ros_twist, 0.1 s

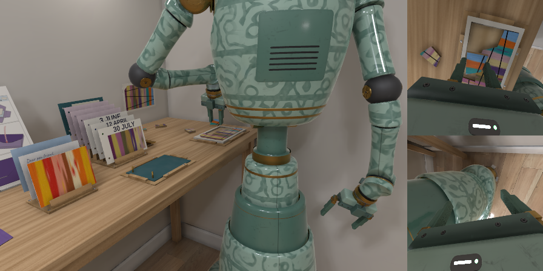R -11 -253 568, 38 31 -87, -15 -91 -39, 110. L 308 169 866, 28 -6 -96, -54 -83 -11, 40. Base. Camera -863 228 1139, 96 0 -28, -1 -100 -2

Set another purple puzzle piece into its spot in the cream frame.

right_twist: {linear: {x: 0.000, y: 0.000, z: 0.000}, angular: {x: 0.00, y: 0.00, z: 0.00}}
right_gripper: {position: 0.110}
left_twist: {linear: {x: 0.132, y: -0.165, z: -0.060}, angular: {x: 0.18, y: 0.77, z: 0.03}}
left_gripper: {position: 0.035}
cmd_vel: {linear: {x: 0.000, y: 0.000}, angular: {z: 0.00}}
